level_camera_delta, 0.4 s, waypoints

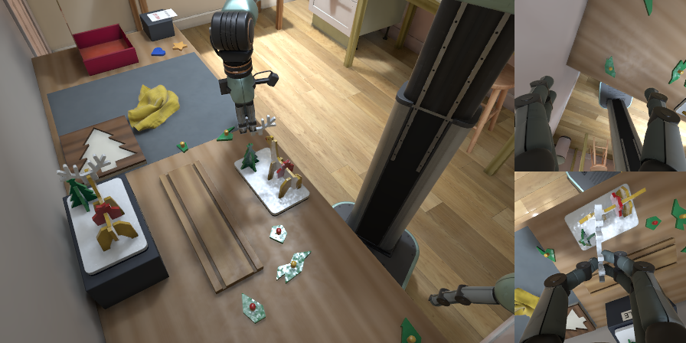R -25 552 613, 9 100 -3, 17 -4 -98, 1, tips 0 -9 145, 12 9 146, -12 8 146. L 338 515 137, 0 100 0, -81 0 58, 126, tips 0 75 145, 12 -74 147, -12 -74 147. Base. Camera 762, 0 76 64, 100 0 0

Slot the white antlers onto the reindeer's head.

R543506504500465497499t500525486i500479489m500481490 L500500500500500500500 B500500500
